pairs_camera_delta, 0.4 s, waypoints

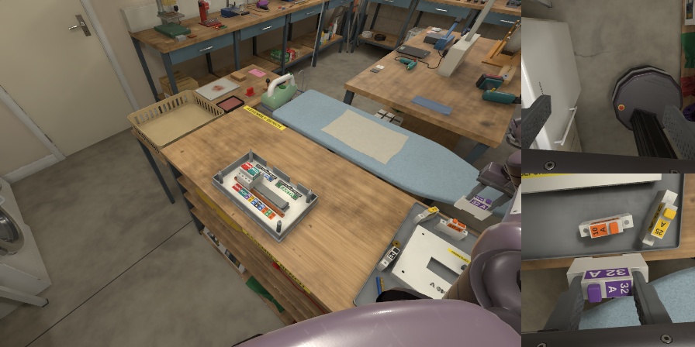R 675 84 689, 0 66 75, -72 -52 46, 44. L -514 198 323, 0 66 75, 84 -41 36, 110. Base. Head -21 49. Camera 1595, 0 -66 -75

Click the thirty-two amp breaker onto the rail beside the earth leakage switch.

R: position x=+0 y=-8 z=-10 rotation rx=+0.0 ry=+0.1 rz=-0.2 grip=-10 | L: position x=+1 y=+0 z=+0 rotation rx=+0.1 ry=+0.5 rz=+0.1 | base forward=+1 left=+1 turn_left=+0.0 | head pan=+0.3 tilt=+0.0
